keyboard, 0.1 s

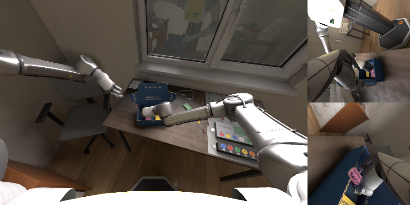R -44 673 456, -1 88 47, -100 0 -1, 25, tips 14 20 134, 17 74 136, 7 48 68, -11 47 60. L -215 466 482, 46 83 33, -58 0 81, 20, tips 14 -25 134, 17 -76 135, 7 -47 80, -11 -43 72. Base. Head 0 49. Camera 705, 0 75 66, 100 0 0

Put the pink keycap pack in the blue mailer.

R> f1 s1 x15 L> x1
